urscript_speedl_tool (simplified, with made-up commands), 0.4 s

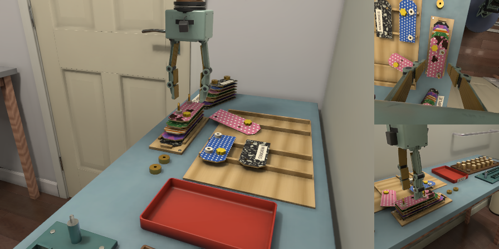R 7 272 854, 0 100 -1, -94 0 35, 78. Camera 1302, 0 41 91, 100 -1 0

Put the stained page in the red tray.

speedl(in_tool([-0.002, -0.001, 0.032, 0.00, 0.00, 0.00]), a=5)
rq_move(142)
